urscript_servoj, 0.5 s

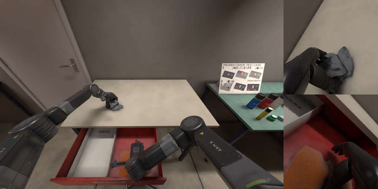R joints 66 5 -121 105 -162 88 -58, 330 40 27, 6 0 -100, 100 0 6, 96, tips 14 -28 116, 21 109 123, 4 109 124, -12 108 121, -28 103 102. L joints 70 33 -69 53 90 -54 -34, 646 227 165, 0 0 -100, -71 70 0, 38, tips 15 -20 125, 21 -71 125, 4 -75 125, -12 -76 122, -27 -80 109. Torso joints 305. Base. Camera 96 0 712, 78 -1 -63, -2 -100 0
servoj([1.1544, 0.0866, -2.1114, 1.8297, -2.8333, 1.5431, -1.0104]) # right
rq_move(0) # right
set_thumb([0.014, -0.028, 0.116]) # right
set_index([0.021, 0.109, 0.123]) # right
set_middle([0.004, 0.109, 0.124]) # right
set_ring([-0.012, 0.108, 0.121]) # right
set_little([-0.028, 0.103, 0.102]) # right
servoj([1.2259, 0.5679, -1.2108, 0.9243, 1.5685, -0.9356, -0.5867]) # left
rq_move(154) # left
set_thumb([0.015, -0.020, 0.125]) # left
set_index([0.021, -0.071, 0.125]) # left
set_middle([0.004, -0.075, 0.125]) # left
set_ring([-0.012, -0.076, 0.122]) # left
set_little([-0.027, -0.080, 0.109]) # left
set_torso([0.305])
set_base([0.000, 0.000, 0.0000])

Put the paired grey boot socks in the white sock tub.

servoj([1.1496, 0.0807, -2.1228, 1.8294, -2.8569, 1.5613, -0.9957]) # right
set_thumb([0.016, -0.016, 0.121]) # right
set_index([0.021, 0.106, 0.124]) # right
set_middle([0.004, 0.107, 0.125]) # right
set_ring([-0.013, 0.107, 0.121]) # right
set_little([-0.028, 0.105, 0.102]) # right
servoj([1.2298, 0.5675, -1.2091, 0.9240, 1.5683, -0.9407, -0.5857]) # left
rq_move(255) # left
set_thumb([0.018, -0.051, 0.115]) # left
set_index([0.020, -0.054, 0.121]) # left
set_middle([0.004, -0.062, 0.123]) # left
set_ring([-0.013, -0.064, 0.122]) # left
set_little([-0.027, -0.066, 0.109]) # left
set_base([0.000, 0.000, 0.0005])
